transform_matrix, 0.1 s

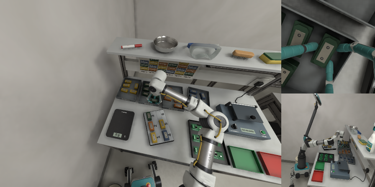R 703 -197 20, 0 0 -100, -91 42 0, 36, tips 0 -28 199, 19 13 199, -18 13 198. Base. Camera 315 -18 735, 56 -9 -82, -16 -99 0
matrix: -0.417 -0.909 0.001 0.703 -0.909 0.417 0.001 -0.197 -0.002 0.000 -1.000 0.020; gripper: 0.036; thumb: 0.000 -0.028 0.199; index: 0.019 0.013 0.199; middle: -0.018 0.013 0.198
base: 0.000 0.000 0.000

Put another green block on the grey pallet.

matrix: -0.457 -0.890 0.000 0.702 -0.890 0.457 0.002 -0.197 -0.002 0.001 -1.000 0.036; gripper: 0.021; thumb: 0.000 -0.021 0.198; index: 0.018 0.009 0.198; middle: -0.017 0.006 0.198
